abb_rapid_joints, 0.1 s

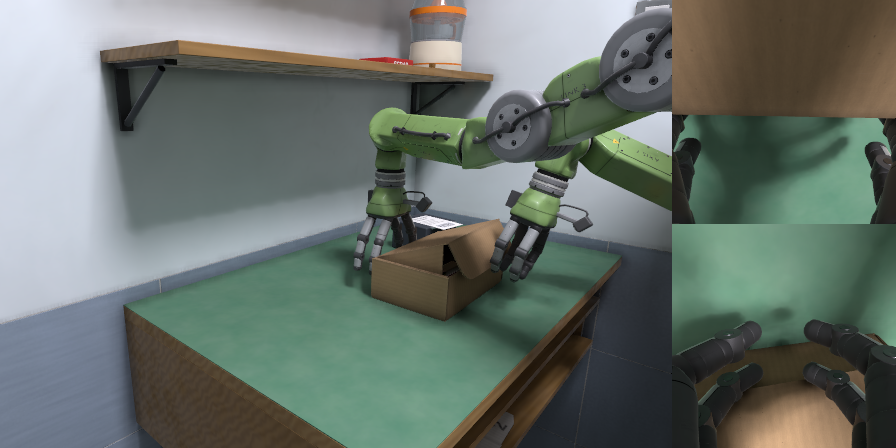R joints -26 -22 30 106 145 119 74, 399 -20 71, 23 21 -95, -7 98 20, 30, tips 18 -23 147, 18 22 146, -18 22 147, -18 -25 147. L joints -16 40 13 39 144 112 71, 630 41 54, 0 0 -100, -3 100 0, 126, tips 18 74 147, 18 -74 146, -18 -74 146, -18 74 146. Torso joints 700. Base. Camera 97 794 366, 65 -72 -26, -74 -67 1
T_ROB_R: MoveAbsJ [-25.7,-22.4,30.4,106.0,144.6,119.3,74.1], vmax, fine, tool0;
T_ROB_R: g_MoveTo 29.7;
T_ROB_R: Set_thumb [18.4,-23.3,146.5];
T_ROB_R: Set_index [18.4,22.4,146.2];
T_ROB_R: Set_middle [-18.4,22.5,146.9];
T_ROB_R: Set_ring [-18.4,-25.2,147.5];
T_ROB_L: MoveAbsJ [-15.9,40.0,12.8,38.7,143.6,111.6,71.2], vmax, fine, tool0;
T_ROB_L: g_MoveTo 126.1;
T_ROB_L: Set_thumb [18.4,73.6,146.7];
T_ROB_L: Set_index [18.4,-73.6,146.4];
T_ROB_L: Set_middle [-18.4,-74.2,146.1];
T_ROB_L: Set_ring [-18.4,74.3,146.1];
Set_torso [700.3];
Set_base [0.0,0.0,0.0];

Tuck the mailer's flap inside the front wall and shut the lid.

T_ROB_R: MoveAbsJ [-25.3,-21.7,32.5,106.4,142.9,121.6,72.3], vmax, fine, tool0;
T_ROB_R: Set_thumb [18.4,-23.4,146.5];
T_ROB_R: Set_index [18.4,22.5,146.1];
T_ROB_R: Set_middle [-18.4,23.4,146.2];
T_ROB_R: Set_ring [-18.4,-24.6,146.5];
T_ROB_L: MoveAbsJ [-16.0,39.5,13.1,39.0,143.5,111.8,70.8], vmax, fine, tool0;
T_ROB_L: Set_thumb [19.1,74.1,145.9];
T_ROB_L: Set_index [18.4,-73.8,146.3];
T_ROB_L: Set_middle [-18.4,-73.3,146.1];
T_ROB_L: Set_ring [-18.4,74.3,146.2];
Set_base [0.0,0.1,0.0];
